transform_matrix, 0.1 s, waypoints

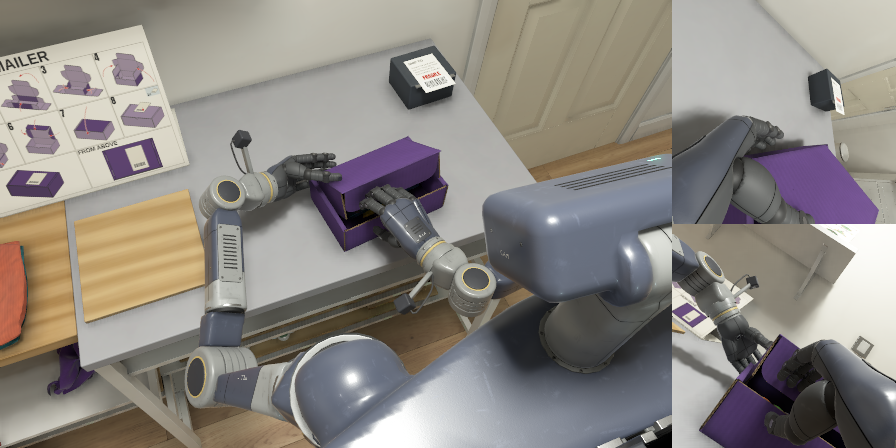R 440 27 892, 73 22 -65, 62 18 76, 40, tips 15 19 125, 21 74 125, 4 74 125, -12 75 122, -28 77 109. L 573 59 899, -27 -96 -9, -84 18 52, 96, tips 17 8 123, 21 -106 124, 3 -106 126, -13 -107 121, -28 -104 103. Base. Camera -72 270 1715, 53 -17 -83, -34 -94 -2
right matrix: -0.285 0.620 0.731 0.440 0.959 0.183 0.218 0.027 0.001 0.763 -0.647 0.892; gripper: 0.040; thumb: 0.015 0.019 0.125; index: 0.021 0.074 0.125; middle: 0.004 0.074 0.125; ring: -0.012 0.075 0.122; little: -0.028 0.077 0.109
left matrix: 0.480 -0.836 -0.266 0.573 -0.214 0.182 -0.960 0.059 0.851 0.517 -0.092 0.899; gripper: 0.096; thumb: 0.017 0.008 0.123; index: 0.021 -0.106 0.124; middle: 0.003 -0.106 0.126; ring: -0.013 -0.107 0.121; little: -0.028 -0.104 0.103
base: 0.000 0.000 0.000

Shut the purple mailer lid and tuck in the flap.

right matrix: -0.276 0.621 0.734 0.437 0.961 0.179 0.210 0.033 -0.001 0.764 -0.646 0.877; gripper: 0.041; middle: 0.003 0.077 0.126; ring: -0.012 0.075 0.121
left matrix: 0.360 -0.898 -0.255 0.565 -0.230 0.179 -0.957 0.062 0.904 0.402 -0.142 0.893; thumb: 0.013 0.008 0.123; middle: 0.004 -0.106 0.126; little: -0.029 -0.107 0.100
base: -0.001 0.000 0.000
